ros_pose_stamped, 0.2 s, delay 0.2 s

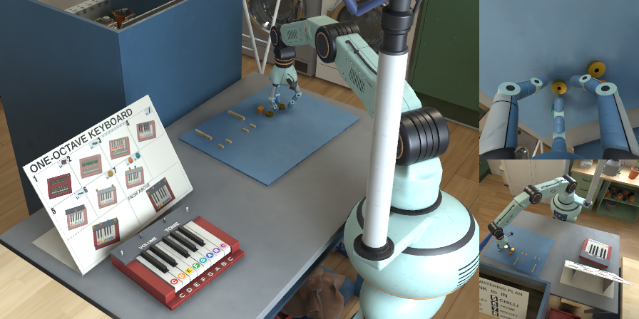R 630 -273 30, -1 0 -100, 84 55 -1, 40, tips 0 -28 147, 24 14 147, -24 14 147. Base. Camera -574 1156 1140, 57 -58 -59, -71 -71 1
pose: {position: {x: 0.6297, y: -0.2731, z: 0.0305}, orientation: {x: -0.474, y: -0.880, z: 0.004, w: 0.003}}
gripper: {position: 0.0403}
thumb: {thumb_x: 0.0000, thumb_y: -0.0283, thumb_z: 0.1468}
index: {index_x: 0.0242, index_y: 0.0140, index_z: 0.1468}
middle: {middle_x: -0.0244, middle_y: 0.0140, middle_z: 0.1468}
base: {forward: 0.0000, left: 0.0000, turn_left: 0.000}

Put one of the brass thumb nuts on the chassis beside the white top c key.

pose: {position: {x: 0.6303, y: -0.2729, z: 0.0234}, orientation: {x: -0.476, y: -0.880, z: 0.006, w: 0.003}}
gripper: {position: 0.0399}
index: {index_x: 0.0238, index_y: 0.0145, index_z: 0.1470}
middle: {middle_x: -0.0240, middle_y: 0.0144, middle_z: 0.1470}
base: {forward: 0.0000, left: -0.0002, turn_left: 0.000}
